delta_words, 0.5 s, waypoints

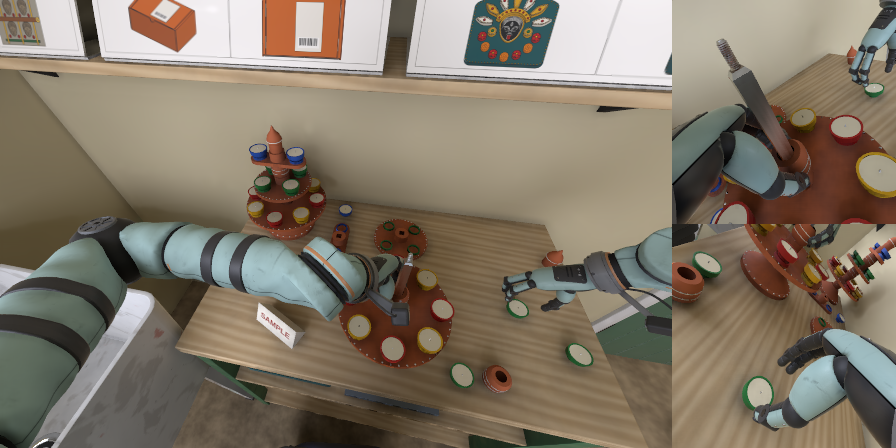R 363 474 225, 0 100 0, -92 0 39, 49, tips 13 9 104, 18 70 105, 3 71 105. L 98 407 206, 38 91 -16, -39 1 -92, 31, tips 13 -18 104, 18 -61 105, 3 -62 105. Base. Camera 1290, -1 74 67, 100 1 0

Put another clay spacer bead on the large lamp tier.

R right 0t500500500i500500500m500500500 L down 1 tipaway 0 open 9t500506500i500494500m500494500 B500500500
